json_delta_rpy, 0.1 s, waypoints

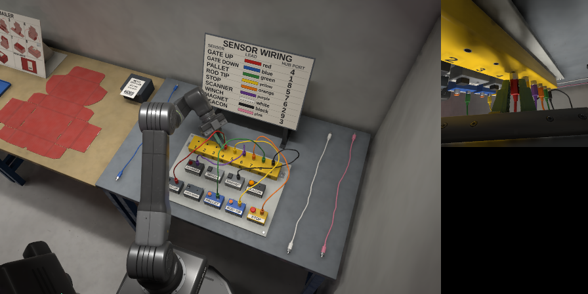R 613 -30 896, -41 -63 -66, 84 -54 0, 13. Base. Camera -119 -367 2116, 49 24 -84, 34 -94 -6

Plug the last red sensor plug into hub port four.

{"arm": {"position": {"x": -0.3, "y": -0.3, "z": -11.6}, "rotation": {"roll": 0.5, "pitch": -0.1, "yaw": -0.1}, "grip": 0.00}, "base": {"forward": 0.0, "left": -0.5, "turn_left": 0.0}}
